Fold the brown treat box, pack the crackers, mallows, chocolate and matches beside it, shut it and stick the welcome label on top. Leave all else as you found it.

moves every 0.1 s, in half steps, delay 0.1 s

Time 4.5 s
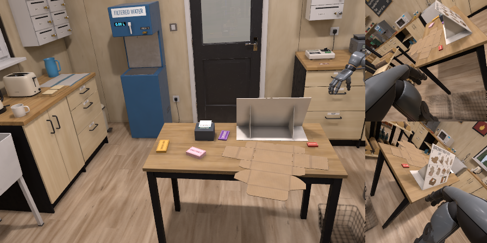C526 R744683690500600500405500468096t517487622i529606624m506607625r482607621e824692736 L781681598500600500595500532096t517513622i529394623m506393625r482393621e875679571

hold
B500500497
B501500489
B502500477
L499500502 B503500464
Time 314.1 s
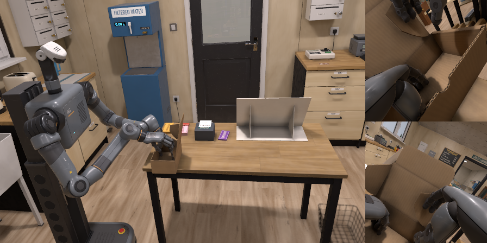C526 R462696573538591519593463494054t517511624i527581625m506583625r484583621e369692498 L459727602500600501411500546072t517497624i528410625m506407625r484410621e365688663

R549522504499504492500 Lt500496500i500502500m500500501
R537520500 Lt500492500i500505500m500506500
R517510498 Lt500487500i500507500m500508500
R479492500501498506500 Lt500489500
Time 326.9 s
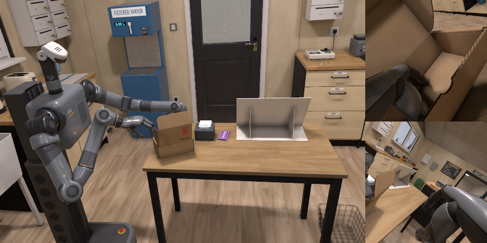C526 R441663555541590515590457509040t516519623i526575625m506575624r485575621e365691489 L476726628500600504504496600057t517485624i527414625m506410625r484410621e395669667

Lm500499500
hold
hold
hold
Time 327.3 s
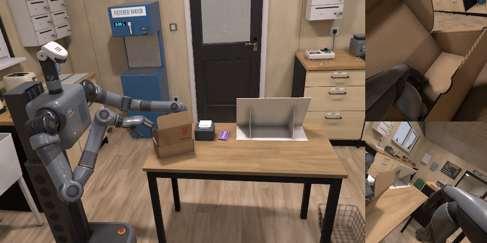C526 R441663556541590515590457509040t516519623i526575625m506575624r485575621e365691489 L476726628500600504504496600068t517495623i527411625m506410625r484410621e395669667

hold
R509496489499502502500
R527486471496502502500 L500498500
R544478456 L501492498
R556474445496502502500 L501484498
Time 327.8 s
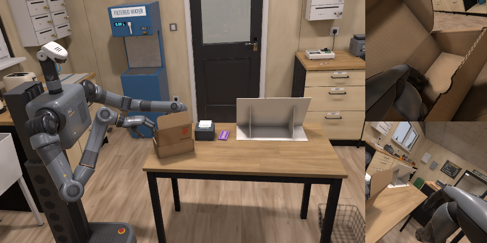C526 R444661553540590514590458508040t516519623i526575625m506575624r485575621e367690489 L476726629500600504504496600069t517496623i527410624m506410625r484410621e395669667

R560470438496504502500 L500458500
R561468436496504502500 L500422500
R561468439496502502500 L494402508500496500500
R561468439494502501500 L482404524497492500500
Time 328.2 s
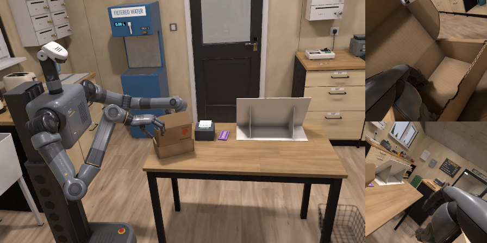C526 R457655540539592510591460508040t516519623i526575625m506575624r485575621e373685486 L477717628500600504504496600069t517496623i527410624m506410625r484410621e395666669

R561468439494504501500 L467420543494484501500
R561468439496504502500 L453440562494474501500
R555472444496502502500 L453458562494468501500
R543476455496502499500 L465466541493466499500e433488543
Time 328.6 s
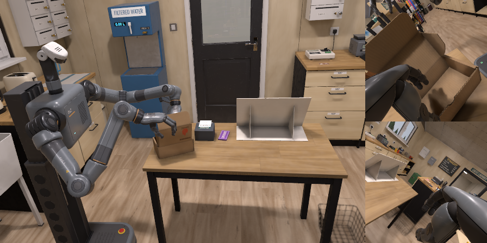C526 R471649526537593506592462508040t516519623i526575625m506575624r485575621e382679483 L470699637500600502492498600069t517496623i527410624m506410625r484410621e386662680

R530484470 L478470523493464496500
R513494485 L487474513494464498500
L489476507494464498500
R500500500 L489474507493464496500
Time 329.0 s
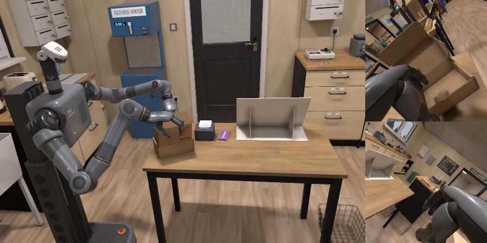C526 R478645520538593504592462508040t516519623i526575625m506575624r485575621e385675482 L464692643503600497465504594069t517496623i527410624m506410625r484410621e373660687

L489474509493464496500
L491474508495464496500
R500500500499500502500 L491474505495464496500
L489474507494464495500
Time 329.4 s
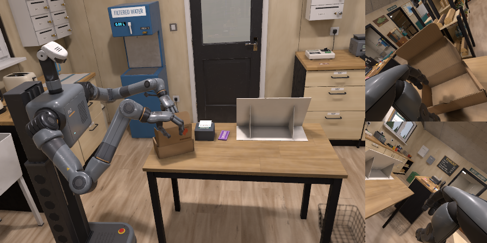C526 R478645520538592504592462508040t516519623i526575625m506575624r485575621e385675482 L462686645507600494441509580069t517496623i527410624m506410625r484410621e363660690

L489474507493466496500
L489474507494466498500
L491478505495468496500
L492482504495472496500
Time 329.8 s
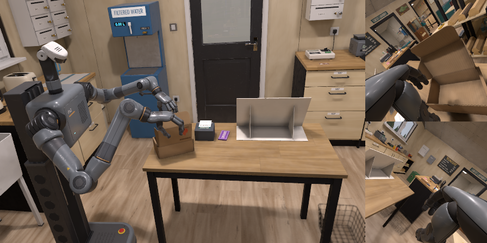C526 R478645520537593504592463508040t516519623i526575625m506575624r485575621e385674482 L460680646512599492422515561069t517496623i527410624m506410625r484410621e355661690

L495488503496482499500
hold
hold
hold
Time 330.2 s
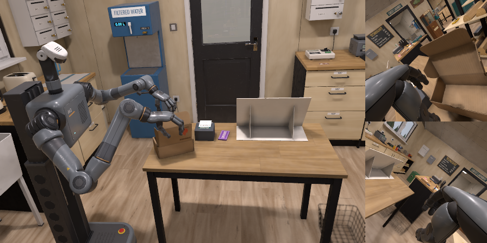C526 R478645520537593504592463508040t516519623i526575625m506575624r485575621e385674482 L459677647515598491415518549069t517496623i527410624m506410625r484410621e351663690

hold
hold
L498500499
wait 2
B500500501
B500500504
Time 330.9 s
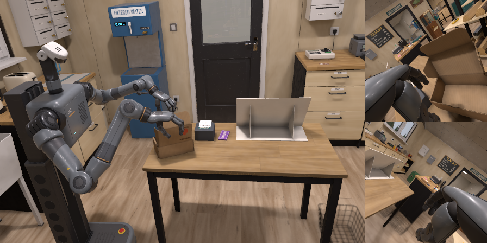C526 R478645520537593504592463508040t516519623i526575625m506575624r485575621e385674482 L459678647515598491415518549069t517496623i527410624m506410625r484410621e351663690

B499500509
B499500517
B498500524
L497500503 B498500530
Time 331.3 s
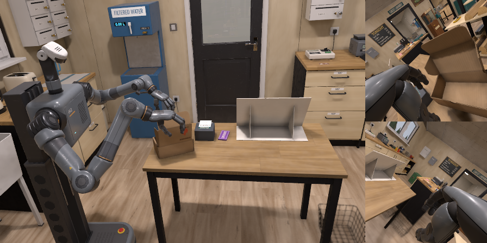C526 R480645524537593505592463511040t516519623i526575625m506575624r485575621e387674483 L456678651515598491413517547069t517496623i527410624m506410625r484410621e348663690

R500500503 L497500503500498500500 B497500536
B497500542
R499500502 B497500547
B496500552
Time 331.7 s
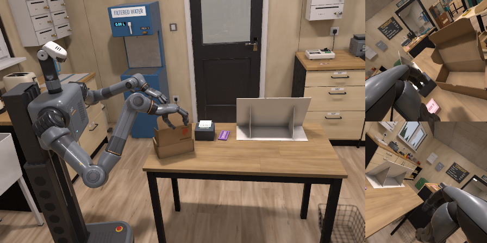C526 R483645543536593509590463522040t516519623i526575625m506575624r485575621e395674490 L445678665516598493408517535069t517496623i527410624m506410625r484410621e334663692

R499500502 B495500557
L499500502 B495500562
R499498502 B495500567
B495500571
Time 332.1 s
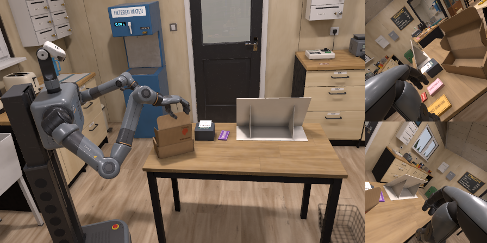C526 R484645567534593515586463535040t516519623i526575625m506575624r485575621e406674503 L428678682517598496404517521069t517496623i527410624m506410625r484410621e312663691

B495500575
B494499578
L497498500 B494499580
R497498500 B494499582
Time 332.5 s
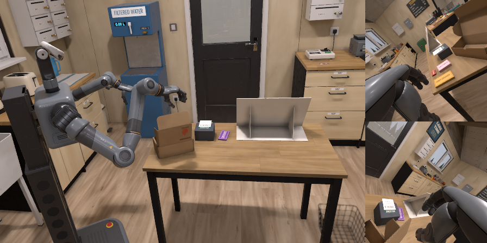C526 R478645607530593523574463556040t516519623i526575625m506575624r485575621e418674522 L394678704517598500402517496069t517496623i527410624m506410625r484410621e283663685

B494499584
B493499585
B493499585
B494499585
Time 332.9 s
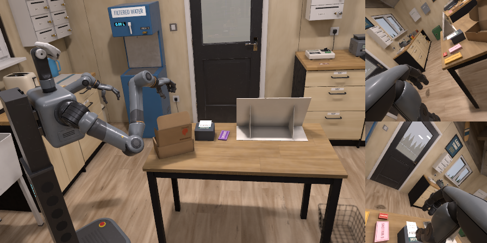C526 R461645644523593529558463573040t516519623i526575625m506575624r485575621e424674547 L356678717517598504406517471069t517496623i527410624m506410625r484410621e254663670

B494499584
B494499583
B494499582
B494499580
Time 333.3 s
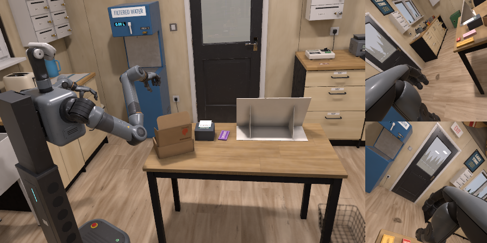C526 R436645675515593534538463585040t516519623i526575625m506575624r485575621e425674572 L315678719515598509416517449069t517496623i527410624m506410625r484410621e228663648

B494499577
B495499573
R501500498 B495499569
L503500500 B495499565
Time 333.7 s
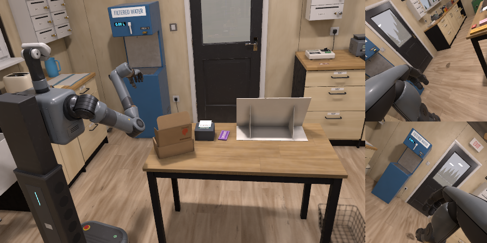C526 R407645697507593537517463591040t516519623i526575625m506575624r485575621e420674595 L279678712513598512430518431069t517496623i527410624m506410625r484410621e211663623

B495499561
B496499556
R501500498 B497499551
L502500501 B497499545
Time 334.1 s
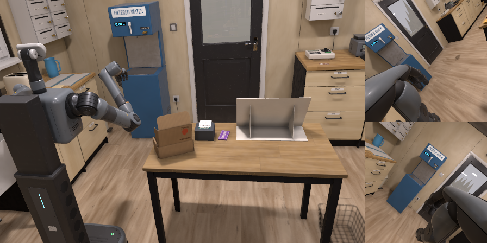C526 R381645710500593537500463593040t516519623i526575625m506575624r485575621e412674612 L252678701511598514444518419069t517496623i527410624m506410625r484410621e201663600

R503500500 B497499540
B498499534
B498499528
R503500500 B498499522
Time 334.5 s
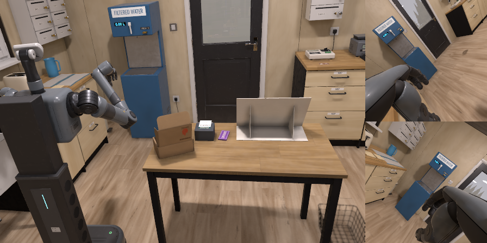C526 R363645715495593537489463592040t516519623i526575625m506575624r485575621e405674622 L237678692509598515454518413069t517496623i527410624m506410625r484410621e197663584

L502500501 B499499515
R503500500 L504500501 B500499508
B501499502
B505499499
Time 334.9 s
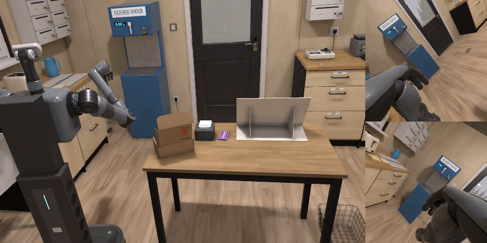C526 R357645716494593537486463592040t516519623i526575625m506575624r485575621e402674626 L232678688508598515457517411069t517496623i527410624m506410625r484410621e196663578

B512499496
B520499495
L501502506 B527500495
B533500496
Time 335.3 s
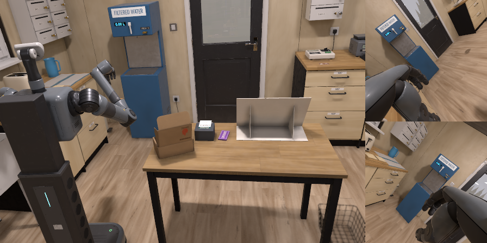C526 R362645721495593537488462592040t516519623i526575625m506575624r485575621e403674629 L236677696509598516455518413069t517496623i527410624m506410625r484410621e197663585

R500502503 B539500493
B545500489
B551500487
B556500485
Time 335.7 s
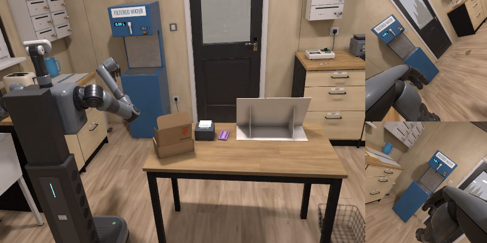C526 R367645735496593537491462592040t516519623i526575625m506575624r485575621e407674642 L241678714509598515452518414069t517496623i527410624m506410625r484410621e199663606

B559500483
B563499481
B566499478
R503500500 B569499477
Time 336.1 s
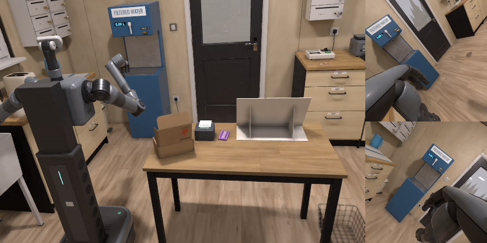C526 R379645758498593537496463593040t516519623i526575625m506575624r485575621e412674663 L251678744510598514448517417069t517496623i527410624m506410625r484410621e203663638

L503500503 B570499478
B571499477
B572499476
B571499476
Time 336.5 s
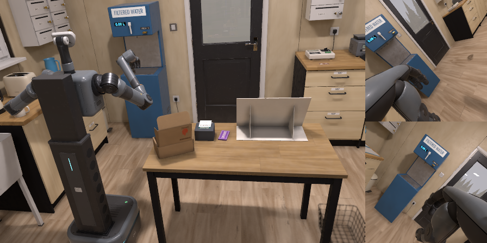C526 R397645787501593537504463593040t516519623i526575625m506575624r485575621e421674687 L268678784511598514441517421069t517496623i527410624m506410625r484410621e211663677

L501500498502502501500 B569499476
B567499476
L500498497500500500500 B565499477
B562499478
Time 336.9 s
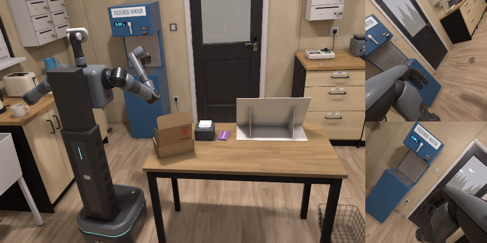C526 R414645811504593537510463592040t516519623i526575625m506575624r485575621e432674709 L286678817511598513435517426069t517496623i527410624m506410625r484410621e221663715

B557499480
B553499482
R498498496 B548499484
B542499486
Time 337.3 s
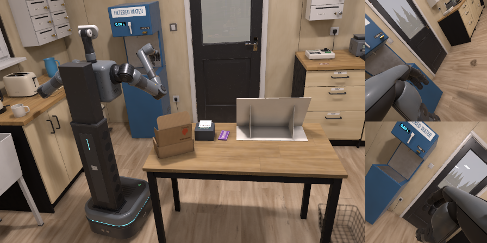C526 R430645829506593537516463591040t516519623i526575625m506575624r485575621e442674727 L302678843512599512431517430069t517496623i527410624m506410625r484410621e232663746

B536499488
B529500491
B522500494
B516500495
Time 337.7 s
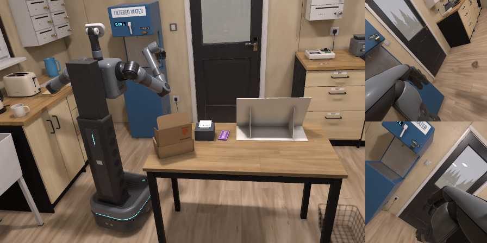C526 R440646840507593536519463591040t516519623i526575625m506575624r485575621e449674739 L313678858513599512428517432069t517496623i527410624m506410625r484410621e240662765

B509500495
hold
B500500493
B500500487
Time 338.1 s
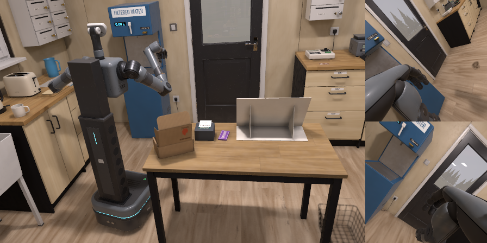C526 R442646842507593536519463591040t516519623i526575625m506575624r485575621e451674742 L315678861513599512428517433069t517496623i527410624m506410625r484410621e242662771

B500500480
B500500474
B501500469
L503500500 B502500463
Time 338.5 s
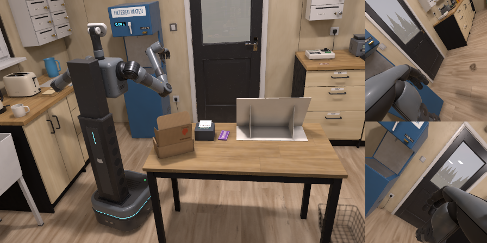C526 R450645836510593536525463589040t516519623i526575625m506575624r485575621e452674737 L324678863514598511424517437069t517496623i527410624m506410625r484410621e245663776

B502500459
R501500498 B501500453
B501500449
B502500443
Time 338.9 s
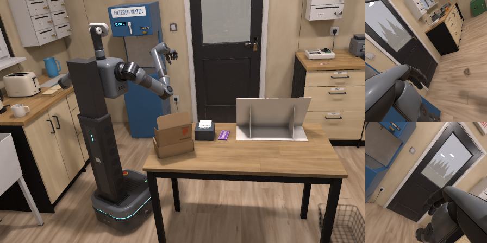C526 R463645824514593535535463586040t516519623i526575625m506575624r485575621e455675724 L342678865515598509417517446069t517496623i527410624m506410625r484410621e254663789

L501498498 B502500439
R503500500 B502500435
B502500431
R500500497500502500500 B503500427
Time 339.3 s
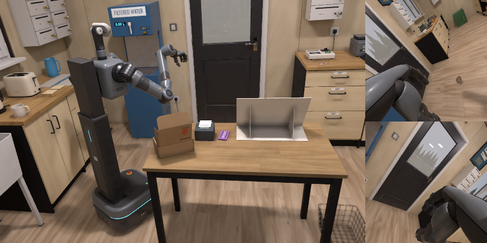C526 R484645799521593531552463577040t516519623i526575625m506575624r485575621e455675705 L374678864516598506408517465069t517496623i527410624m506410625r484410621e270663805

B503500424
L501500498 B502500422
B502500419
B503499417
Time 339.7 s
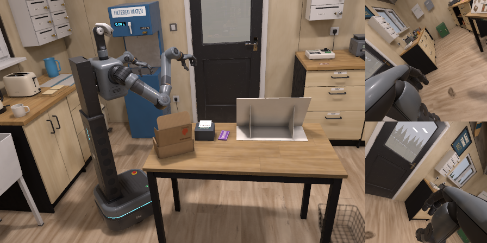C526 R501646765527593525569463562040t516519623i526575625m506575624r485575621e451675682 L409678855517598502402517487069t517496623i527410624m506410625r484410621e293663821

R500498497 B503499416
B503499415
B503499415
B503499415
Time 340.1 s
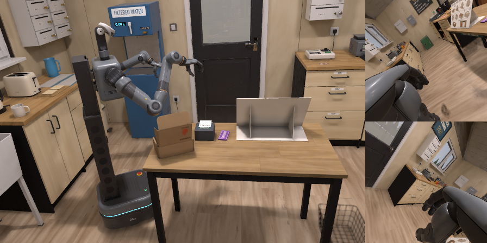C526 R510645725533593517582463543040t516519623i526575625m506575624r485575621e441675658 L443678835517598498402517512069t517496623i527410624m506410625r484410621e323663833

B502499415
B502499416
B503499418
B503499420
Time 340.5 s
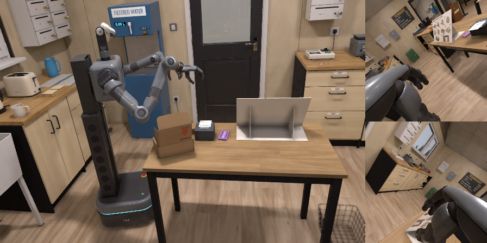C526 R509645690536593510590463523040t516519623i526575625m506575624r485575621e424675637 L469678812516598494407517534069t517496623i527410624m506410625r484410621e355663836

B502499422
B502499426
R499498502 B502499429
B502499432
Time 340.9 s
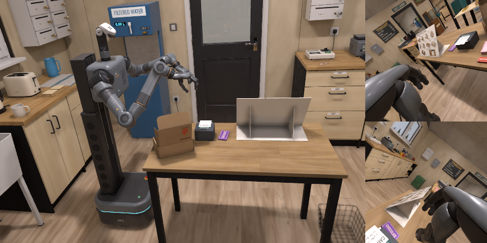C526 R498645649537593500593463499040t516519623i526575625m506575624r485575621e404675621 L491678777514598490420517557069t517496623i527410624m506410625r484410621e385663832

B502499436
B502499440
B501499445
R499500502 B501499451
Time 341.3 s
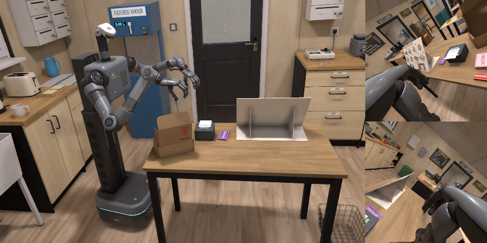C526 R484645622537593493591463481040t516519623i526575625m506575624r485575621e386674613 L501678749512598487432517571069t517496623i527410624m506410625r484410621e408663823

B501499456
L500500503 B501499461
R502500501 L500500503 B501499466
B500499471
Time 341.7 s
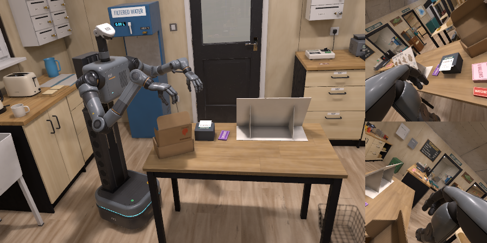C526 R472645607536593488588463470040t516519623i526575625m506575624r485575621e372675609 L505678731510598486441517579069t517496623i527410624m506410625r484410621e423663814

B500499477
B500499484
R502498504500498500500 L500500503 B500499490
R503500503
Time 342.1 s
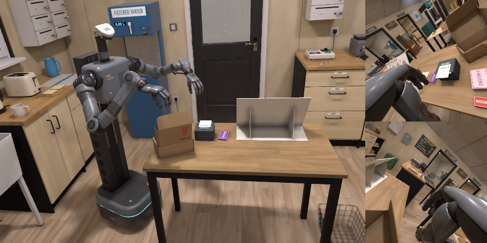C526 R464645598535593486585463464040t516519623i526575625m506575624r485575621e364674608 L506678720509598485447517583069t517496623i527410624m506410625r484410621e430663809

L500500503
hold
hold
hold
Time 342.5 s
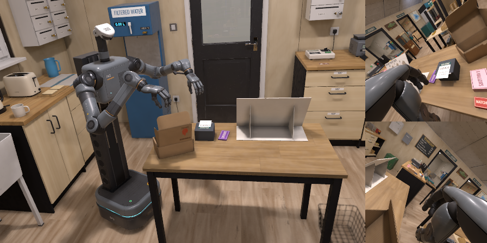C526 R464645598535593486586463464040t516519623i526575625m506575624r485575621e364674608 L506678720509598485447517583069t517496623i527410624m506410625r484410621e430663808

hold
R497510529500498503500t500497500i500502500m500502500r500503499 B500500500
R495520559501496506500t500491500i501508500m500508500r499508500
R495526581502494507500t500486500i501513500m500513500r499513500
R494528594504494508500t500486500i501514500m500514500r499514500
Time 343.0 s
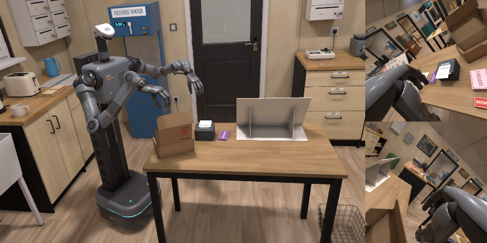C526 R463647602533593487586464465042t516518623i526576625m506576624r485576621e364676609 L506678720509598485447517583069t517496623i527410624m506410625r484410621e430663808

R493534596502494510500
R494538594502494510500
R494540591504494511500
R494544591504492511500
